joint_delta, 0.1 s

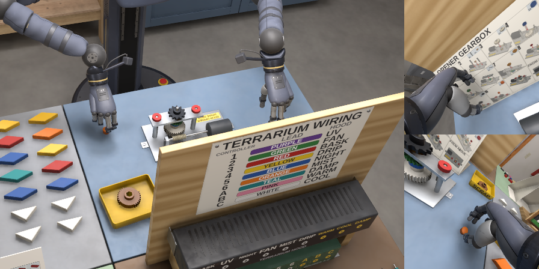R joints 99 69 -116 120 48 -56 71, 512 -304 52, 0 0 -100, 100 -8 0, 32, tips 15 23 124, 24 70 125, 6 70 125, -10 41 66, -21 39 60. L joints 94 11 -75 43 64 -70 28, 768 102 222, 0 0 -100, -100 7 0, 59, tips 15 -10 124, 24 -83 126, 7 -83 125, -10 -40 66, -21 -39 59. Torso joints 624. Camera 1674 -745 1571, -52 36 -78, 43 89 13

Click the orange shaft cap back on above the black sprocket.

R492504498497490508500499t500500500i500500500m500501500r500500499l500500500 L500500500501500500501499t500500500i500500500m500500500r500500500l500500500
